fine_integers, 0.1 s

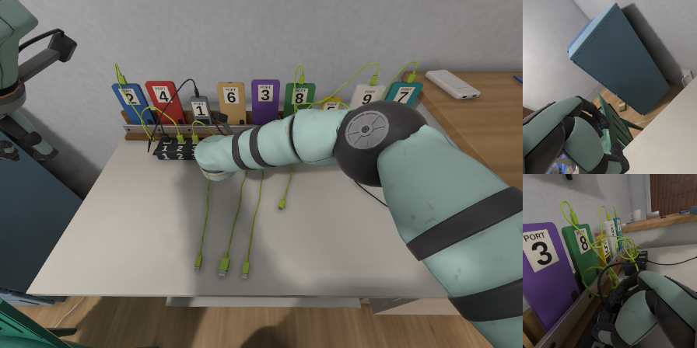R 686 -12 43, 84 -2 -55, -1 -100 2, 5, tips 17 26 90, 16 50 92, 6 38 53. L 444 325 213, 0 -1 -100, 0 -100 1, 15, tips 14 -20 90, 14 -59 92, 5 -37 62. Base. Head 0 33. Camera 237 2 435, 64 0 -77, 0 -100 0
68578,-1196,4312,27471,38,14857,539,1671,2585,9048,1596,4976,9175,557,3792,5273,44406,32532,21285,31342,-67,-61,1479,1433,-2030,9035,1406,-5867,9173,529,-3671,6211,0,0,0,-13,5752

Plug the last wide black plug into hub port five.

68672,-1194,3747,27474,44,14834,0,1692,4384,8129,1842,3285,8147,558,3794,5265,44457,32552,21270,31340,-66,-71,1476,1455,-2052,9038,1475,-5918,9126,531,-3678,6199,6,17,-1,-10,5749
